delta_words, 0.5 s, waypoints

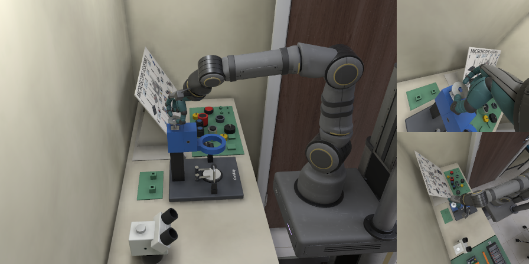R -80 537 843, -19 97 -12, -55 -1 84, 19, tips 14 17 91, 14 59 92, 5 38 53. Base. Camera 1597, -1 57 82, 100 2 0

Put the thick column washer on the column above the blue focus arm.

R left 1 down 4 away 1 tipnear 3 tipleft 4 close 15t500508497i501491496m500500500 B500500500
